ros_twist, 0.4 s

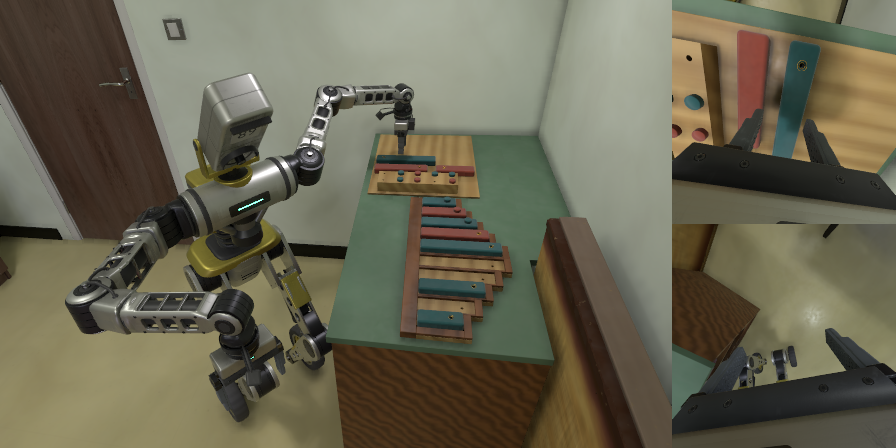R 502 -229 899, 0 0 -100, 0 -100 0, 110. L -62 720 866, 1 0 -100, -63 78 -1, 57. Base. Camera 1030 -365 1652, -66 45 -60, 61 79 -7

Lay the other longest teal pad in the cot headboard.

right_twist: {linear: {x: 0.000, y: 0.000, z: 0.000}, angular: {x: 0.00, y: 0.00, z: 0.00}}
right_gripper: {position: 0.110}
left_twist: {linear: {x: -0.034, y: 0.013, z: -0.042}, angular: {x: 0.00, y: 0.01, z: 0.12}}
left_gripper: {position: 0.057}
cmd_vel: {linear: {x: 0.000, y: 0.000}, angular: {z: 0.000}}
